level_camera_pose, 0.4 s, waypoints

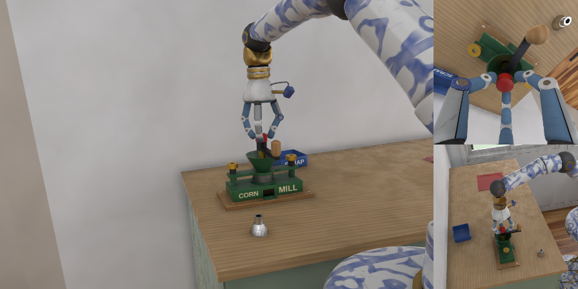R 105 192 871, -1 100 0, -96 -1 -27, 36, tips 0 -26 147, 24 12 147, -21 14 146. Base. Camera 369, -2 23 97, 100 8 0
R526548468499600500404499473036t500500500i500500500m500500500 B500500500

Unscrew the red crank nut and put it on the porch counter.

R526548468499600500424500565037m498500501
